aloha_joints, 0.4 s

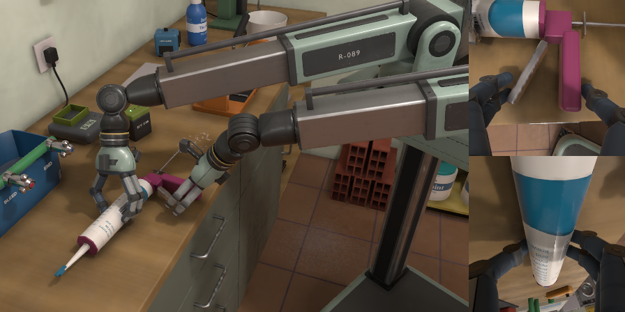R joints 33 80 243 28 -76 -155, 672 -450 30, 32 33 -89, -45 88 16, 41, tips 0 -28 144, 12 30 146, -12 29 146. L joints -47 78 201 16 -45 61, 524 -400 32, 23 -53 -82, -92 -39 -1, 85, tips 0 51 145, 12 -50 146, -12 -52 146. Torso joints 715. Camera 981 255 703, -55 -60 -58, -74 68 1
[-0.812, 1.356, 0.201, 0.280, -0.792, 1.069, 0.67, 0.000, 0.051, 0.145, 0.012, -0.050, 0.146, -0.012, -0.052, 0.146, 0.584, 1.393, 0.243, 0.482, -1.328, -2.697, 0.32, 0.000, -0.028, 0.144, 0.012, 0.030, 0.146, -0.012, 0.029, 0.146, 0.715]

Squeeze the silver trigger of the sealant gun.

[-0.796, 1.358, 0.205, 0.314, -0.809, 1.013, 0.75, 0.000, 0.056, 0.145, 0.012, -0.055, 0.146, -0.012, -0.056, 0.146, 0.584, 1.393, 0.243, 0.481, -1.325, -2.696, 0.20, 0.000, 0.000, 0.133, 0.012, 0.005, 0.139, -0.012, 0.006, 0.139, 0.715]
